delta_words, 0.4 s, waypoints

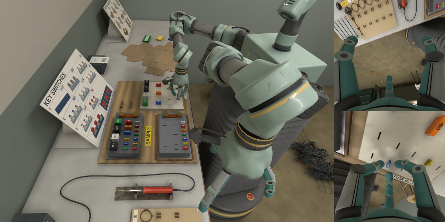R 89 698 845, -1 100 0, 3 0 100, 27, tips 0 -22 146, 19 11 147, -19 11 147. L 148 401 203, 0 100 0, -21 0 98, 142, tips 0 82 147, 71 -41 147, -71 -41 147. Base. Camera 754, 3 70 72, 100 -4 0

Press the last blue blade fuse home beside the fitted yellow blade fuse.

R left 1 down 4 near 1 close 6t500504501i495497500m505497500 L right 0 B500500500
